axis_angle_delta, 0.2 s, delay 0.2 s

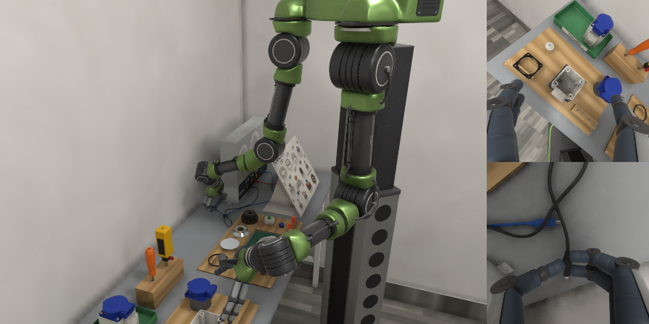R 314 -526 31, 7 -10 -99, 88 47 2, 5, tips 0 -12 128, 12 10 130, -12 9 131. L 455 242 211, 51 -20 -84, -8 -98 19, 126, tips 0 75 145, 12 -74 147, -12 -74 147. Base. Camera 627 1035 921, -26 -89 -38, -96 29 -2

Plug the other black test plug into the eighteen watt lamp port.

right position: -0.9 -0.1 2.0; rotation: -0.99 -0.03 -0.12 4.2; gripper: 0.0; thumb: 0.0 0.5 -0.3; index: 0.0 -0.4 -0.2; middle: 0.0 -0.5 -0.3
left position: 0.0 0.0 0.0
base: 0.0 0.0 0.0
